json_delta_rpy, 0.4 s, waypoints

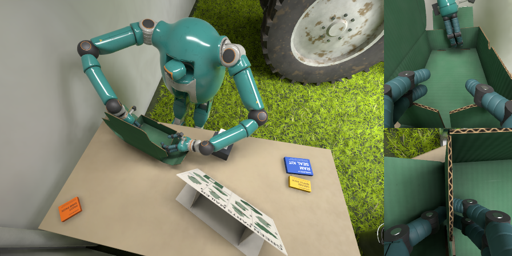R 408 -172 31, -19 8 -98, 7 100 7, 0, tips 0 -8 144, 12 7 145, -12 6 146. L 431 73 87, 6 -94 -34, -99 -1 -14, 47, tips 0 31 145, 12 -30 147, -12 -35 147. Base. Camera 787 402 898, -50 -25 -83, -44 90 0

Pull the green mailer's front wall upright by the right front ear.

{"right": {"position": {"x": 0.3, "y": 3.6, "z": 5.1}, "rotation": {"roll": -0.1, "pitch": -0.2, "yaw": 0.0}, "grip": 0.01, "thumb": {"thumb_x": 0.0, "thumb_y": -1.8, "thumb_z": 0.3}, "index": {"index_x": 0.0, "index_y": 1.7, "index_z": 0.2}, "middle": {"middle_x": 0.0, "middle_y": 1.6, "middle_z": 0.0}}, "left": {"position": {"x": -0.9, "y": -1.6, "z": -7.2}, "rotation": {"roll": 0.0, "pitch": -0.2, "yaw": 0.0}, "grip": 0.29, "thumb": {"thumb_x": 0.0, "thumb_y": -5.5, "thumb_z": -1.1}, "index": {"index_x": 0.0, "index_y": 3.5, "index_z": -0.6}, "middle": {"middle_x": 0.0, "middle_y": 5.1, "middle_z": -1.0}}, "base": {"forward": -0.2, "left": -0.1, "turn_left": 0.0}}
